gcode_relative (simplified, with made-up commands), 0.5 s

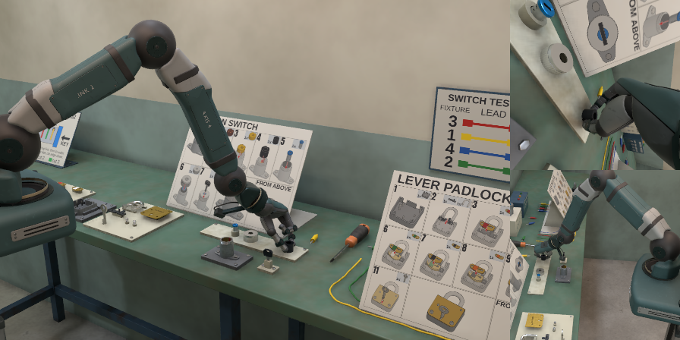R 616 -225 26, 11 -48 -87, 98 21 1, 10, tips 15 29 124, 15 65 125, 6 43 72. Camera -310 -1100 650, 65 69 -32, 73 -68 -1

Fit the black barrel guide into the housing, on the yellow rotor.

G91 G1 X0.4 Y-2.3 Z-0.4 A24.1 B4.1 C-29.1 S0.0
M100 (middle) 0.1 0.2 -3.0
